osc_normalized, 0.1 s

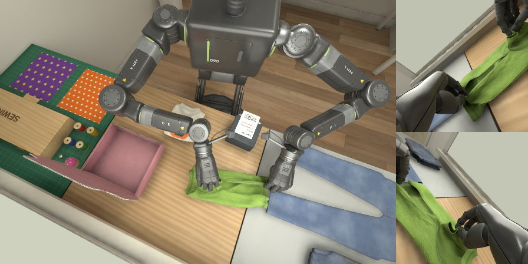R 530 28 68, 25 10 -96, 89 35 27, 0, tips 16 49 120, 25 56 125, 3 55 124, -13 52 122, -28 53 109. L 495 250 39, 27 -4 -96, -95 17 -27, 0, tips 15 -55 118, 22 -58 127, 4 -47 122, -13 -48 122, -27 -50 110. Base. Camera 613 -1 779, -36 -8 -93, -19 98 -1

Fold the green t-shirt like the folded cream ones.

[0.022, 0.005, -0.032, 0.013, -0.026, 0.000, 1.00, 0.000, 0.000, 0.000, 0.000, 0.000, 0.000, 0.000, 0.000, 0.000, 0.000, 0.000, 0.000, 0.000, 0.000, 0.000, 0.016, -0.001, -0.015, -0.012, -0.014, -0.010, 1.00, 0.000, 0.000, 0.000, 0.000, 0.000, 0.000, 0.000, 0.000, 0.000, 0.000, 0.000, 0.000, 0.000, 0.000, 0.000, 0.000, 0.000, 0.000]
